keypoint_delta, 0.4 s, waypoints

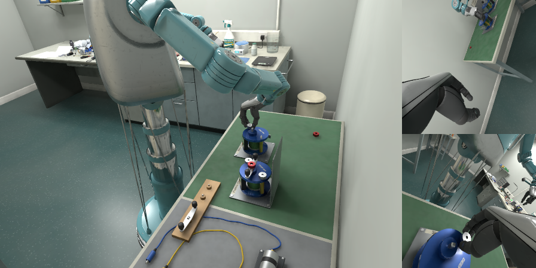R 147 555 918, 0 100 0, -62 0 79, 16, tips 14 32 124, 24 62 125, 6 63 125. L 69 446 1499, 24 94 24, -70 0 72, 11, tips 16 -28 124, 16 -65 125, 6 -43 74. Base. Camera 656, -5 53 84, 100 9 0

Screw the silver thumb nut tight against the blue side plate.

R500500501498500505501500495t500500500i500501500m500501500 L500500500t500500500i500501500m500500499 B500500500
